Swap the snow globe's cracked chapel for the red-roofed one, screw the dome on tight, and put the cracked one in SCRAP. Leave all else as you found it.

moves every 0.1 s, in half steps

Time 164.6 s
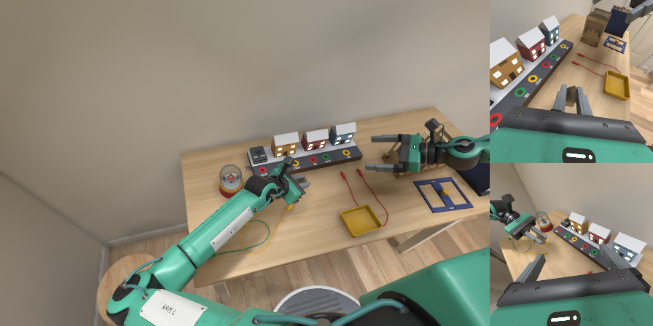C554 R594651372418544538542500591110e718580334 L553677356573552544551500414019e449641265

L598524453500508500500
L600526452500508500500
L600526452500506500500
L600528449500506500500
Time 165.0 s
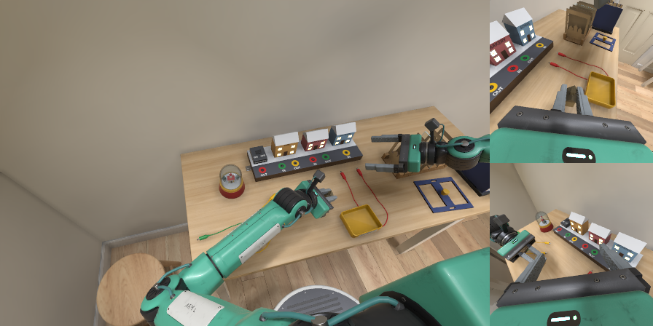C554 R594651372418544538542500591110e718580335 L574682347575552540547500412019e461653265

L599526450500506500500
L597526451500506500500
L588536457500506500500
L572554464500506500500
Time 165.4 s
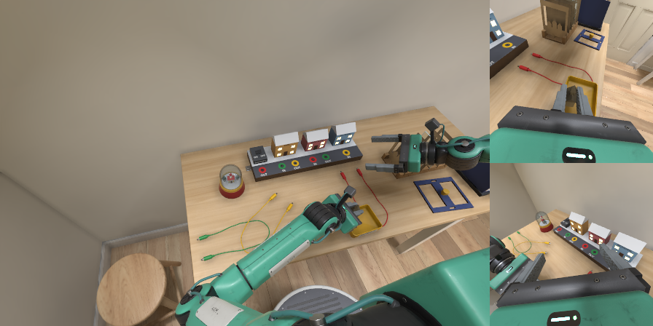C554 R594651372418544538542500591110e718580335 L594688337577552537543500410019e476663263

L546562476500504500500
L520556487
L504540495
L498518497
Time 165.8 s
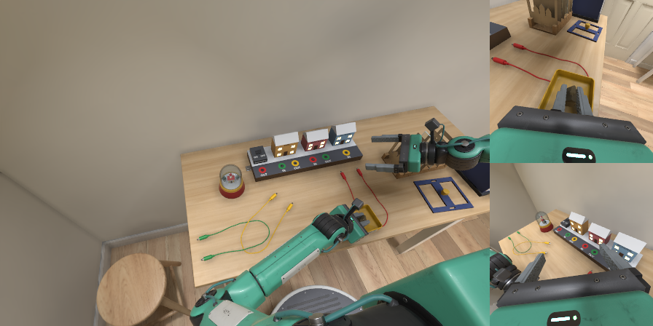C554 R594651372418544538542500591110e718580335 L601699334578551536541500409019e482666261

hold
hold
hold
L500506496499500503523
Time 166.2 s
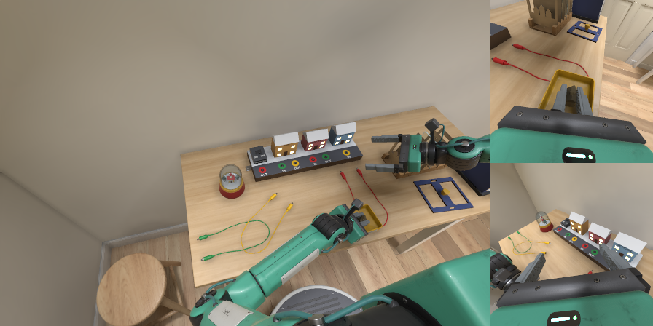C554 R594651372418544538542500591110e718580335 L601699334578551536541500409020e482666261

R499498498 L500498496
L495472496
L483450492
L466438483
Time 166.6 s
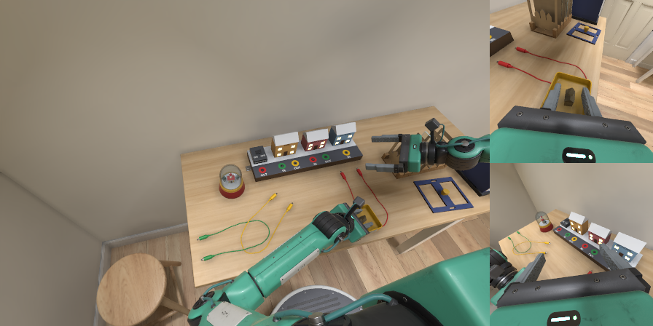C554 R594651372418544538542500591110e718580335 L599693333578552536541501409042e481666260

L455432476e449478494
L443434472
L439440470
L445450473
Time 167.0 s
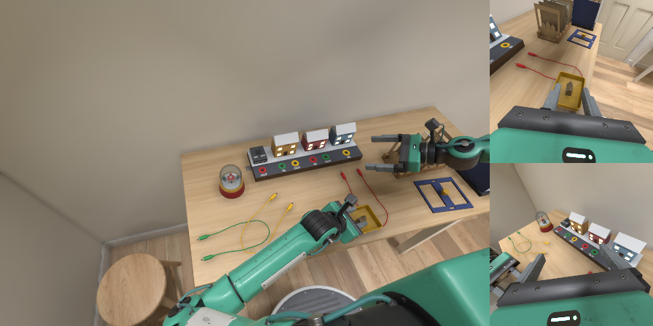C554 R594651372418544538542500591110e718580334 L587680328578552536542501409042e469661257

L460462478
L478478488
L492492495
hold
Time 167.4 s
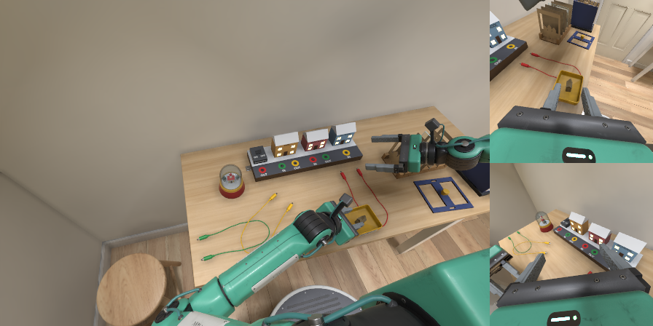C554 R594651372418544538542500591110e718580334 L583676326578552536541500409042e464658254

hold
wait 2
L497500499
L496502500
hold
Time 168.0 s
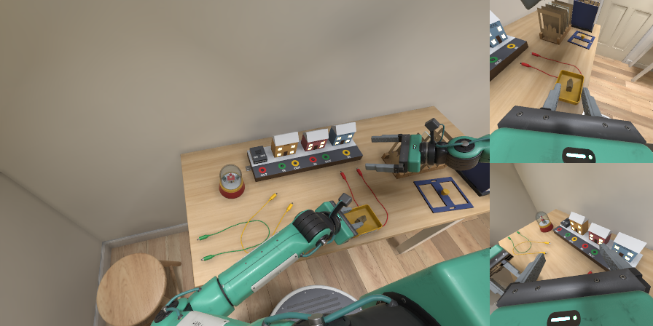C554 R594651372418544538542500591110e718580334 L583677326578552536541501409042e464658255

hold
hold
hold
hold
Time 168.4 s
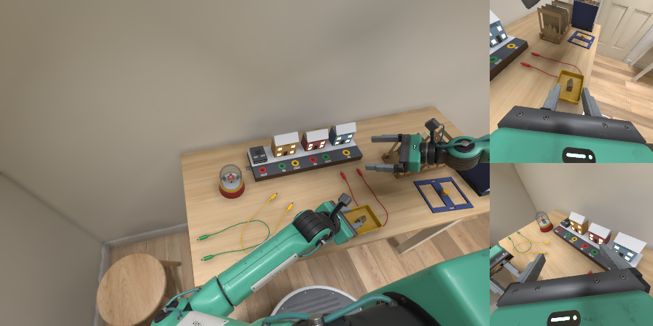C554 R594651372418544538542500591110e718580334 L583677326578552536541501409042e463658255

hold
hold
hold
hold
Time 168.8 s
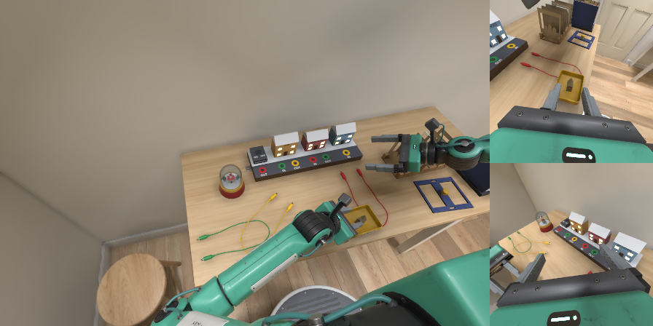C554 R594651372418544538542500591110e718580334 L583677326578552536541500409042e463658255

done
